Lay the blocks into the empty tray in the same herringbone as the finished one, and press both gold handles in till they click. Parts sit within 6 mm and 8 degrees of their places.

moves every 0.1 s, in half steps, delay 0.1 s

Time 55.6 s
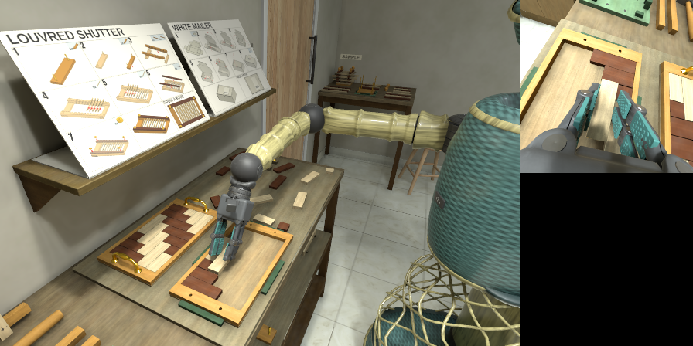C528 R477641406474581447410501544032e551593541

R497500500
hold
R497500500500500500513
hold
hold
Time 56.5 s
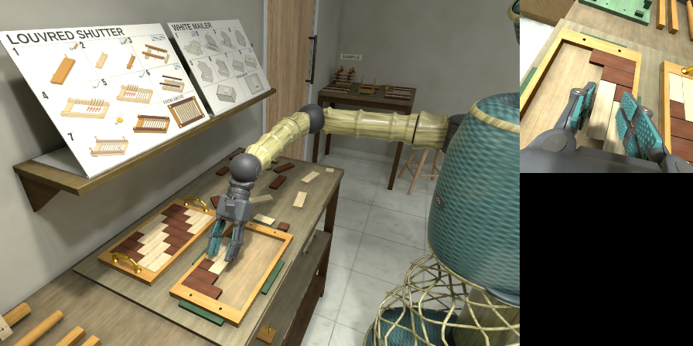C528 R477641406475581447411501545045e551593541

R517470557512516495500
R524472573515520492500
R526478585517522489500e525458542
R528484590518524487500e529464547
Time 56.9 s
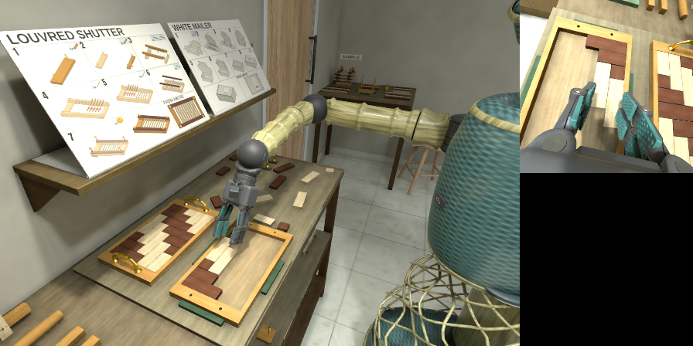C528 R481636419472587458417500556045e554585548

R530492595518526484500e529466544
R530496598518526484500e529466541
R531500596518526484500e532474544
R530502598516528482500
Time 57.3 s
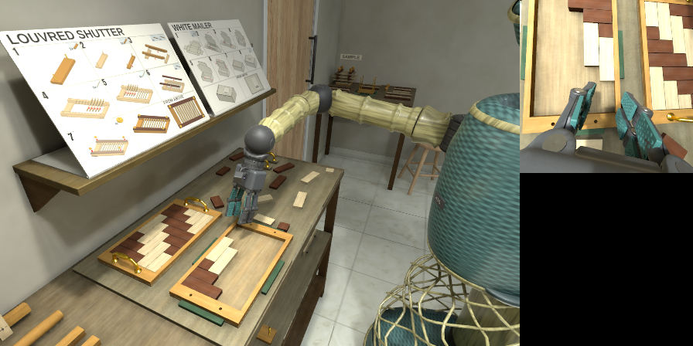C528 R487634440475594475429501571045e561577558

R530504595516526482500
R530506595515526481500
R531510596514526479500e532492538
R530514595514526479500e532500538
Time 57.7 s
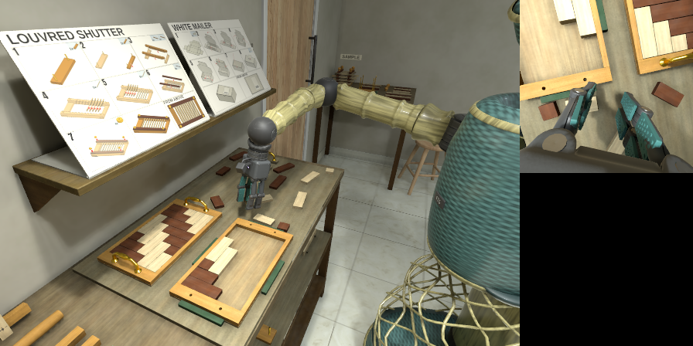C528 R494635461484598489445501583045e568573567

R527522586512524481500
R525528575509522483500
R521528559506518486500
R516524545506512489500
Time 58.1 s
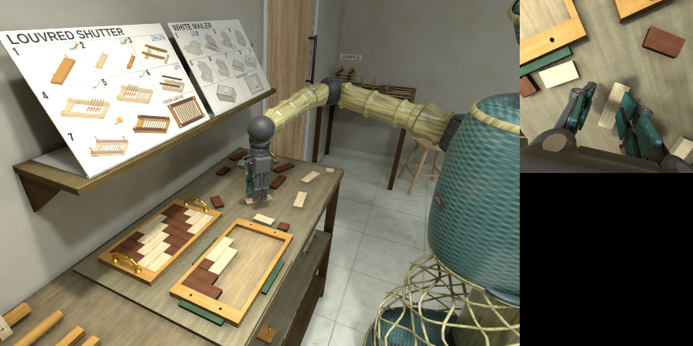C528 R499640479496600498460500592045e575573574

R509518527505508493500
R505512512
R503506503
R500502500501500499500
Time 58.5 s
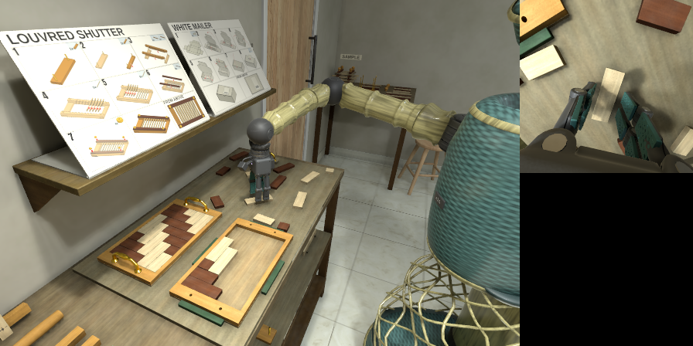C528 R501643484499600500464500593045e577574577

hold
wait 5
R500498500
hold
hold
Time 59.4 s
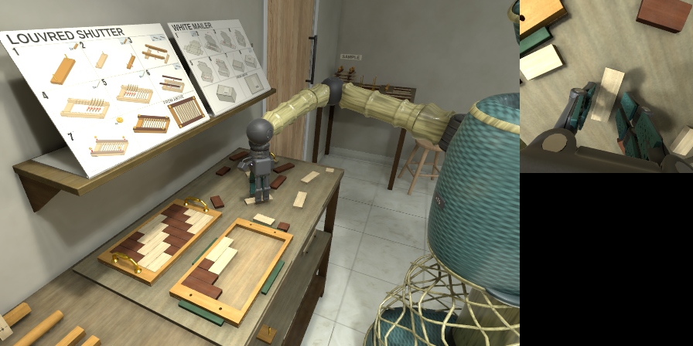C528 R501643484500600500464500593045e577574577

hold
R500512500
R500522500
R500520500
R500510500
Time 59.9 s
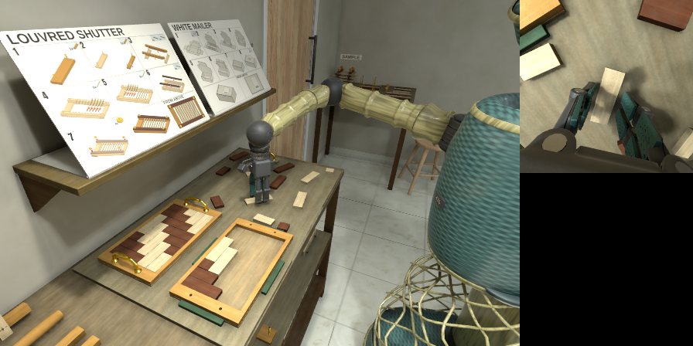C528 R501646484500600500464500593045e577575577

R501502501
hold
hold
hold
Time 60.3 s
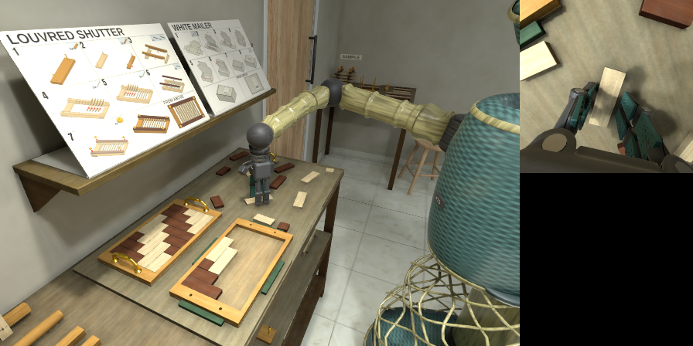C528 R501647485500600500464500593045e577575577

R499500499500500500460
R500500500500500500460
R501500499500500500461
hold
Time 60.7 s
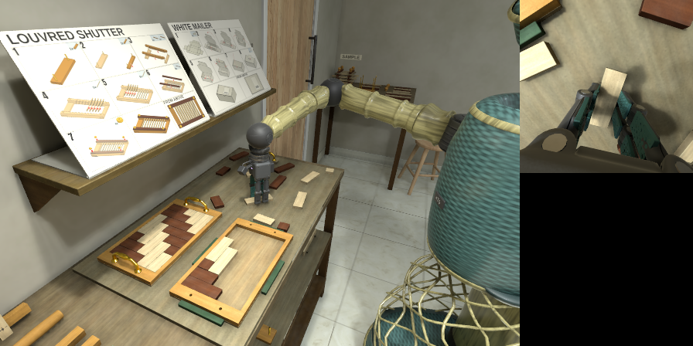C528 R501647485500600500464500593032e577575577

R499490496
R498472491500498500500
R495458477500494500500e491490490
R492456459500490500500
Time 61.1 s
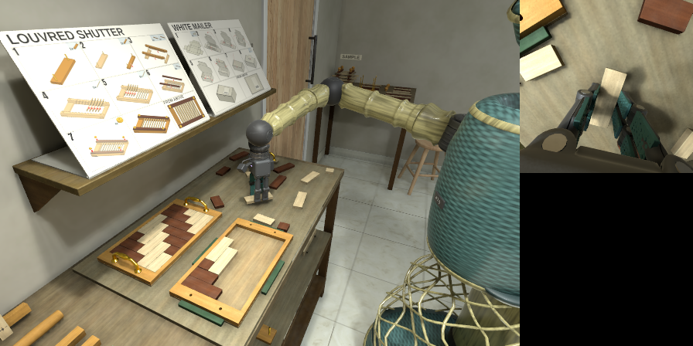C528 R501643483500600500463500593032e576574576

R487462436500486500500
R483470416500480500500
R480478401500476500500
R478484396500476500500e444496424
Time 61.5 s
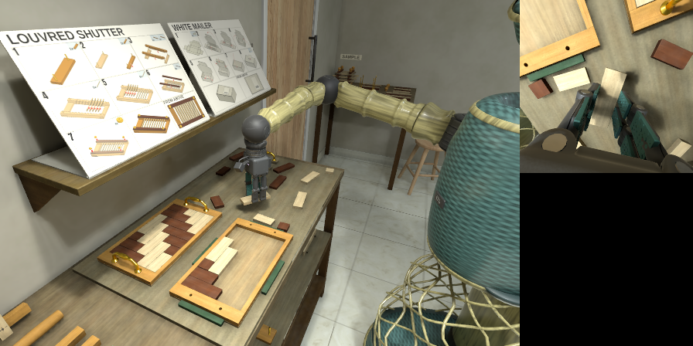C528 R498636468500600500452500588032e569571568

R478492396500476500500
R479498397500476500500
R478498396499474501500
R478500393499474501500e454506414
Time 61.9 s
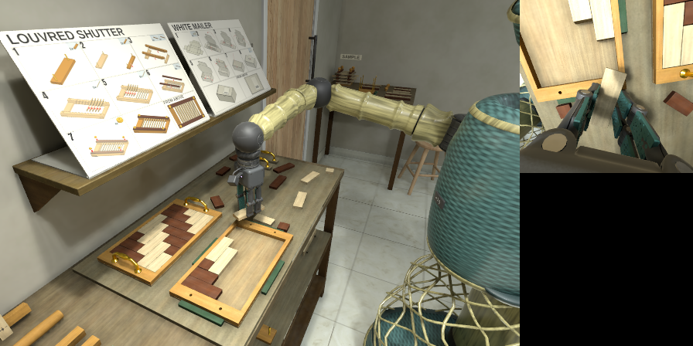C528 R493634446501600500437500577032e557570550

R478500393499474501500e457510412
R479500394500476503500
R478502396500476503500
R478506396499476501500
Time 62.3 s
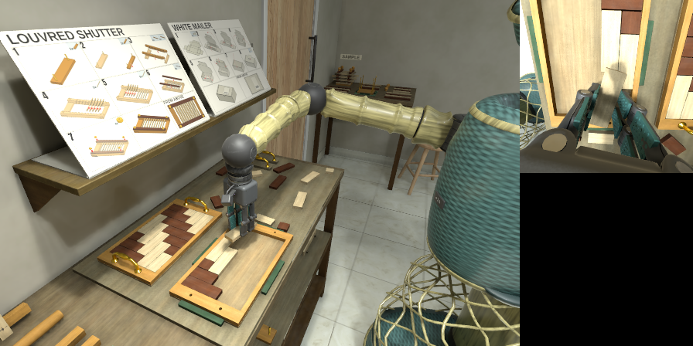C528 R488634423500600500423500564032e548570530

R479514403500476500500
R481520411500478500500
R485522424499482501500
R488520443499486501500e488522446
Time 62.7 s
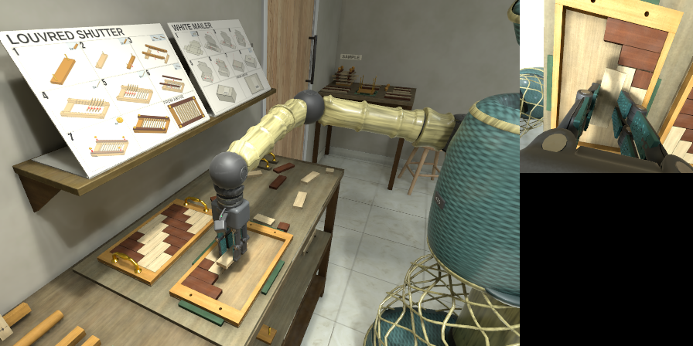C528 R484638402501600500413501550032e542572510

R492518464499492501500
R495512480500496503500
R498504491
R500500497500498500500
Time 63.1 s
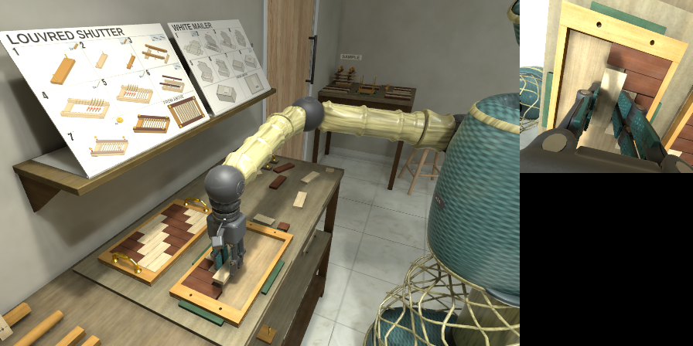C528 R482641395500600500410500545032e540576501

hold
hold
hold
R501500501
hold
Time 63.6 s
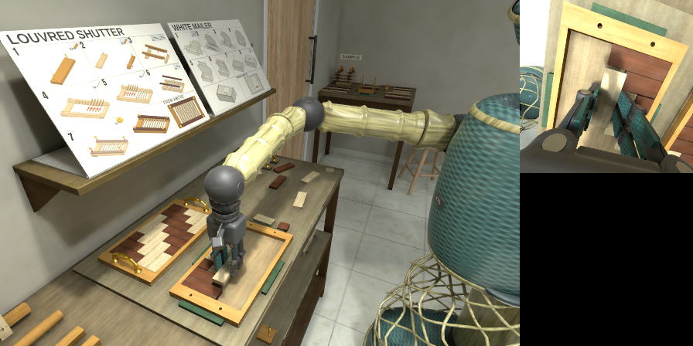C528 R482641395500600500410500544032e540576500

hold
hold
R500504500
R500508500
R501512499
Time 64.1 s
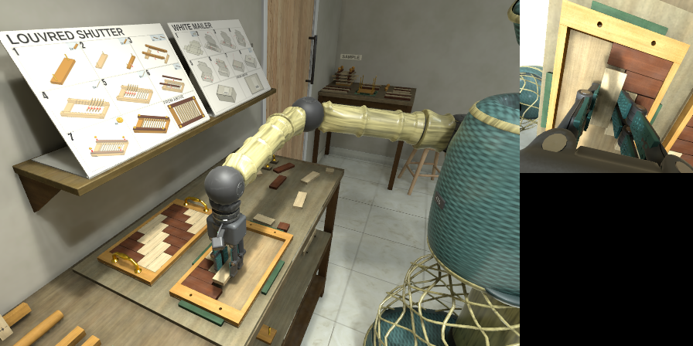C528 R482642395500600500410500544032e540576501

R500512497
R496510498
R493506498
R496504498
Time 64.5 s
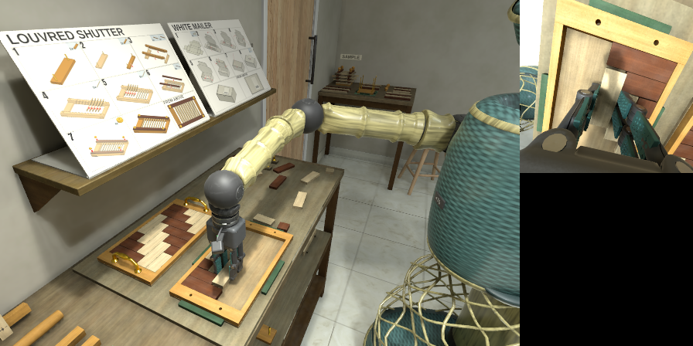C528 R482644395500600500410500544032e540577500

hold
hold
hold
R499500501500500500513
hold
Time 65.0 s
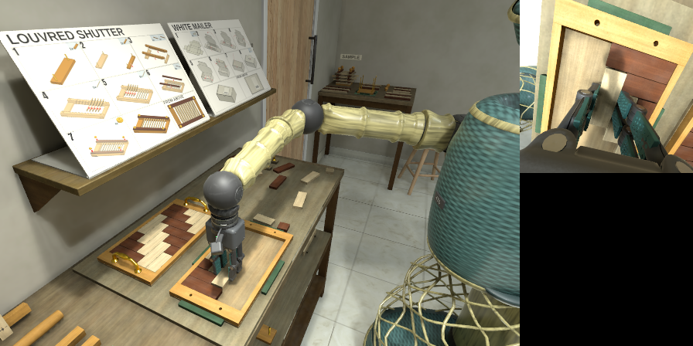C528 R481645395500600500410500544032e540577500

hold
hold
R501498499
R509488510
R520476528500498500500
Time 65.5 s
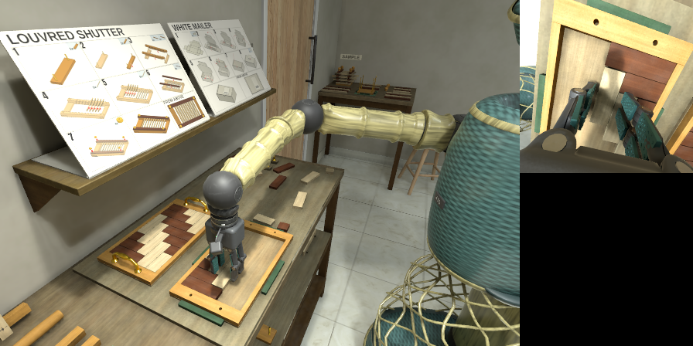C528 R481645395500600500410500544045e540577500

R532468550
R541470566500498500500
R549474577500496500500
R556480585500496497500e527490597
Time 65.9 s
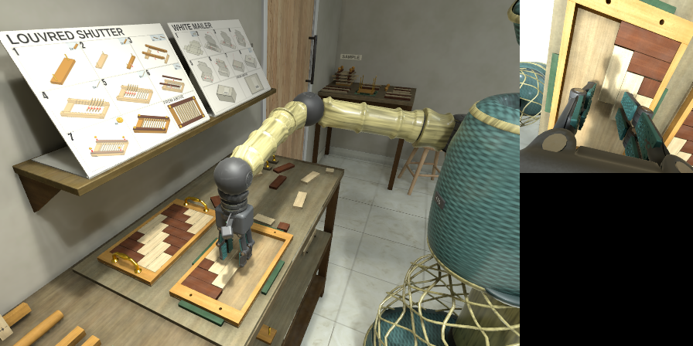C528 R487639404499600500410499543045e542573512

R558486588500496497500e531494599
R557494589501496499500e535494598
R555496587501496499500e537496591
R557500589500496497500e542500594
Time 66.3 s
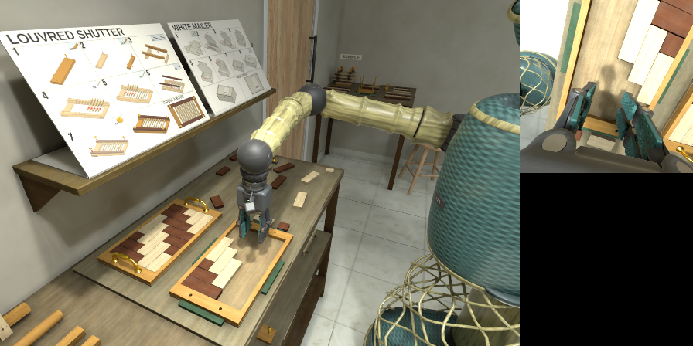C528 R499636423499600500408499540045e549571533

R557500589500496497500e547500593
R557500589501496499500e548500586
R555500587501496499500e551502583
R555502587501496499500e556500582
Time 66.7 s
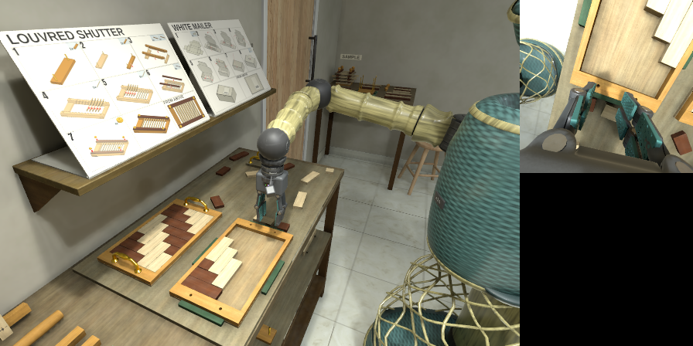C528 R511636442499600499407499537045e559571553

R557502589501496499500e561500582
R557502589500496497500e566506581
R557504589500496497500e570510580
R556510585501496499500e570512574
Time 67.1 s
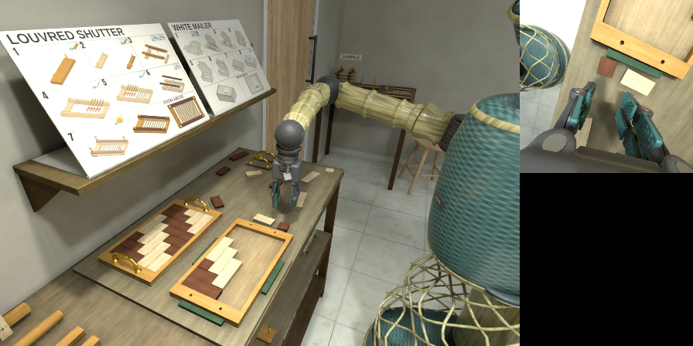C528 R523636461499600499406499534045e572571571

R550518579501496499500
R546522571501496499500
R538524560
R529524544501498499500
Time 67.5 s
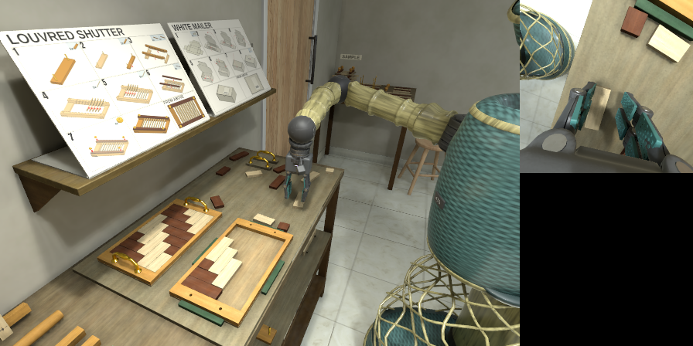C528 R534639478499600500405499531045e587574586

R517518525
R508510512
hold
R501502501
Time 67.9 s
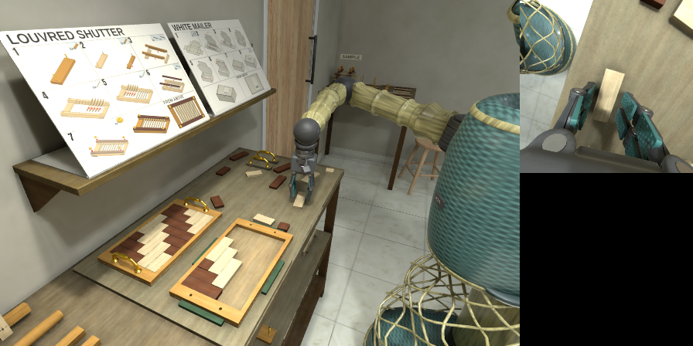C528 R539643484500600500405500531045e594576591

hold
hold
R500498497
hold
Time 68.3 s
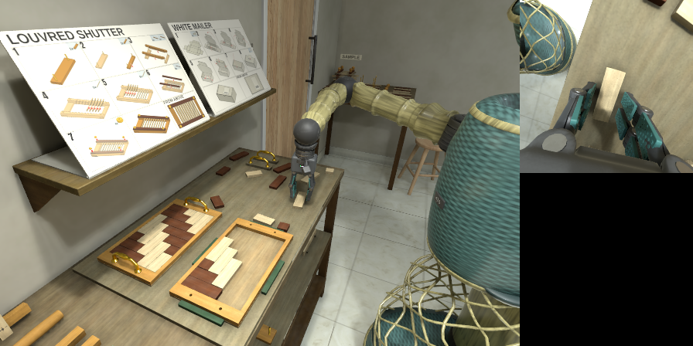C528 R539643485500600500405500531045e594576591

hold
hold
R499512499
R497524500e496520498
R497522500e497518500
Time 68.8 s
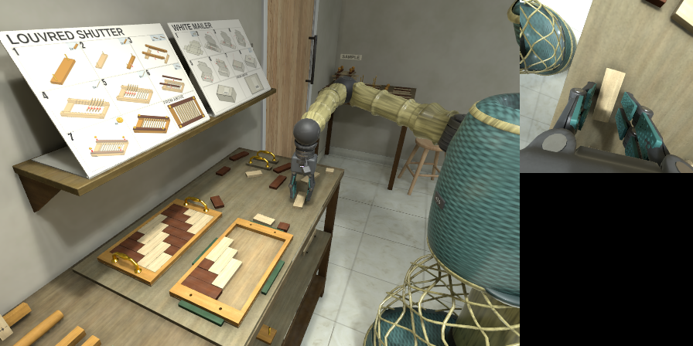C528 R539644485500600500405500531045e593576591

R499510501
R501502499
hold
hold
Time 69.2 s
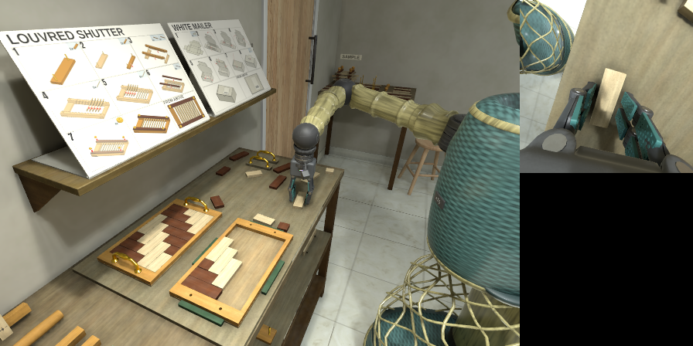C528 R539647485500600500405500531045e593579591

R500500500
R500500500500500500460
R500500500500500500460
R500500500500500500460
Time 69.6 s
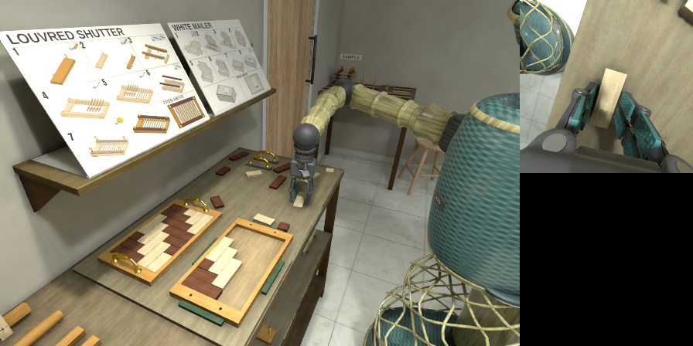C528 R538647485500600500405500531033e593579591

hold
R501496499
R497482494
R494464487
R484456471
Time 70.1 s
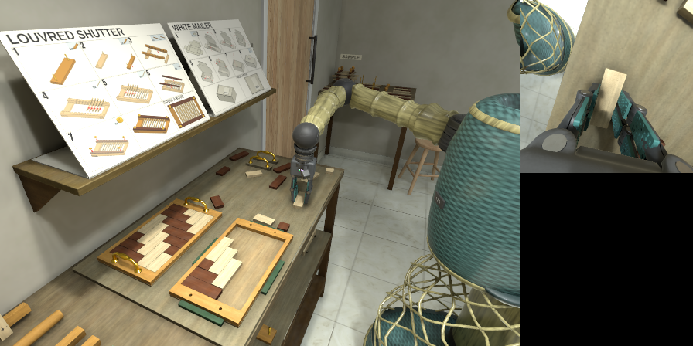C528 R538646484500600500405500531032e593578591

R477456454500502500500
R465466432500504500500e439484448
R457474415500504500500
R453482407500504500500
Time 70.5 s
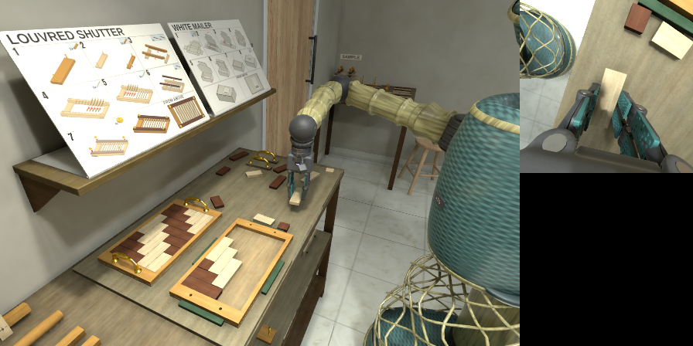C528 R533637475500600500405500532032e584573584

R452488406
R452494406499504501500e430494418
R452498406e433502415
R451502404499504501500e437504414
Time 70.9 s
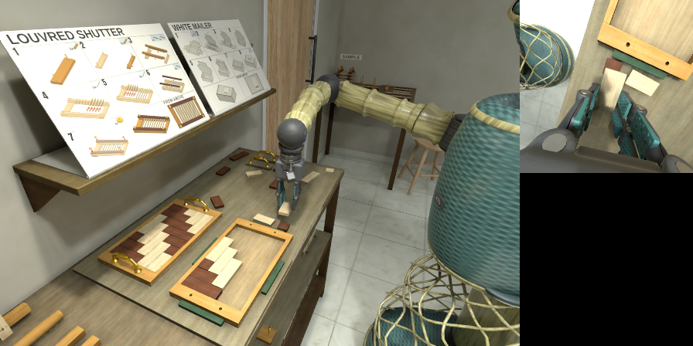C528 R523634455501600500406500535032e568570566

R451500404
R451500404500504503500
R452500406500504503500
R452500406499504501500e455504406
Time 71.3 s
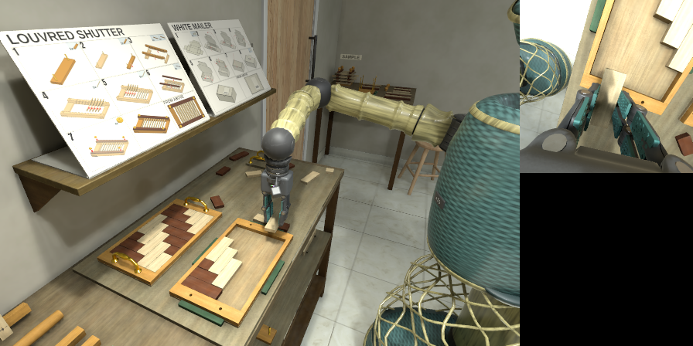C528 R512634434501600500407500537032e555569546

R450500407499504501500e460510409
R452502409499504501500
R450502407500504503500
R450504407500504503500
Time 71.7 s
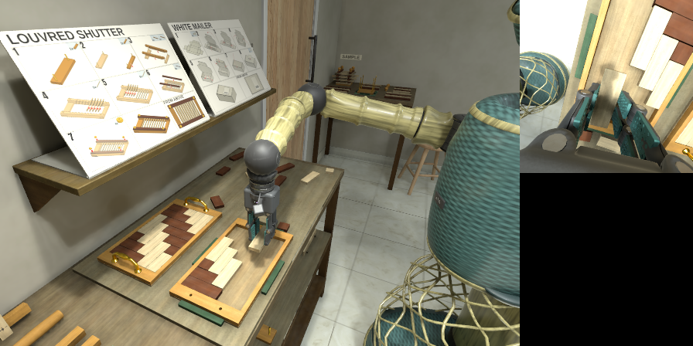C528 R502634414501600500408501540032e546570526

R450510407499504501500
R454518417499504501500
R461522427
R469524439500502503500e490522433
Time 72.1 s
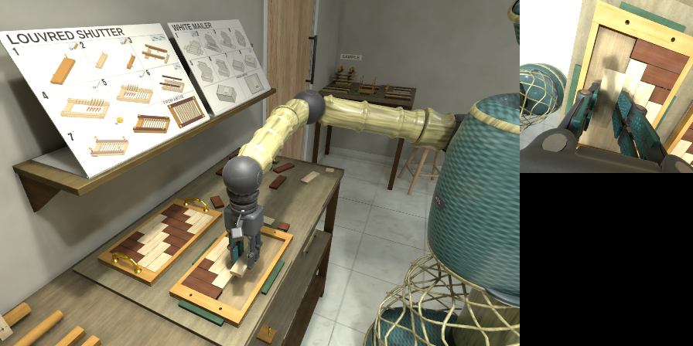C528 R492636394501600500410501543032e541572504

R478522455
R486516475
R491508490
R497504497
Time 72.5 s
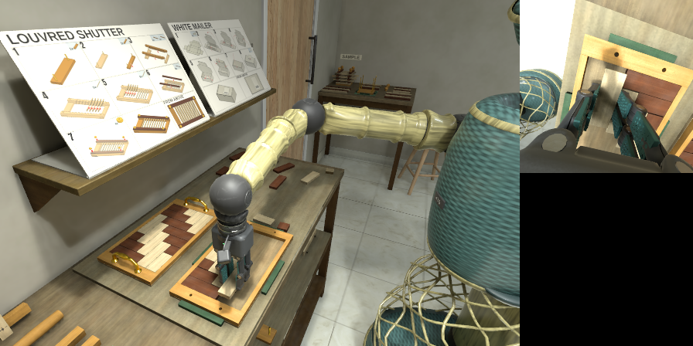C528 R486641384500600500410500544032e539575492

R500502500500502500500
R500500500
R500500500500500500500
hold
